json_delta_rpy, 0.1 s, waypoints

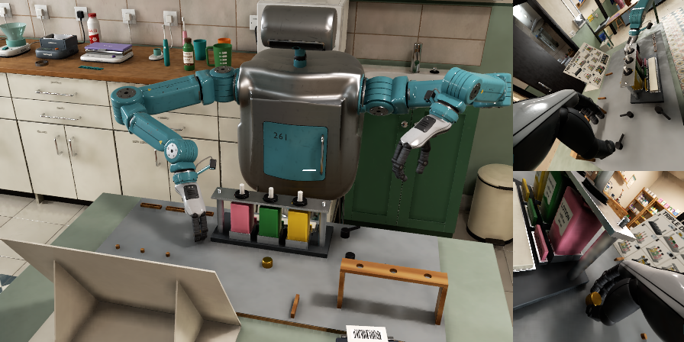R 511 -191 29, -1 0 -100, 87 50 -1, 18, tips 15 31 123, 24 64 125, 6 64 125. L 465 330 254, 0 0 -100, -70 71 0, 43, tips 15 -18 124, 24 -76 125, 6 -76 125. Base. Camera 1622 247 834, -86 -21 -46, -24 97 0

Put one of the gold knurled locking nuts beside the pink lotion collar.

{"right": {"position": {"x": 1.5, "y": 1.5, "z": 14.9}, "rotation": {"roll": 0.0, "pitch": -0.1, "yaw": -0.5}, "grip": 0.04, "thumb": {"thumb_x": 1.1, "thumb_y": 11.4, "thumb_z": -3.5}, "index": {"index_x": -1.2, "index_y": -7.5, "index_z": -2.0}, "middle": {"middle_x": -0.2, "middle_y": -5.9, "middle_z": -2.1}}, "left": {"position": {"x": -0.6, "y": -0.5, "z": 0.0}, "rotation": {"roll": 0.0, "pitch": 0.3, "yaw": -0.4}, "thumb": {"thumb_x": -0.2, "thumb_y": -0.1, "thumb_z": 0.0}, "index": {"index_x": 0.0, "index_y": -0.4, "index_z": 0.0}, "middle": {"middle_x": 0.0, "middle_y": 0.1, "middle_z": 0.0}}, "base": {"forward": 0.1, "left": -0.3, "turn_left": 0.0}}
